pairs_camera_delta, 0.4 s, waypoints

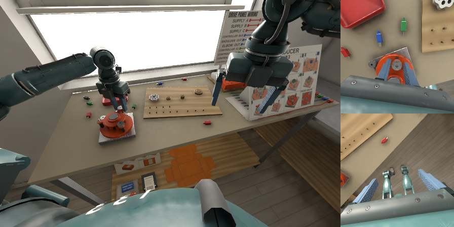R 181 -25 332, 0 73 68, 97 18 -19, 110. L -217 -26 539, 0 73 69, 95 21 -22, 34. Base. Camera 428, 0 -73 -68

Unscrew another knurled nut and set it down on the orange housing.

R: position x=+0 y=+0 z=+0 | L: position x=+0 y=+0 z=+0 grip=-21 | base forward=+0 left=+0 turn_left=+0.0
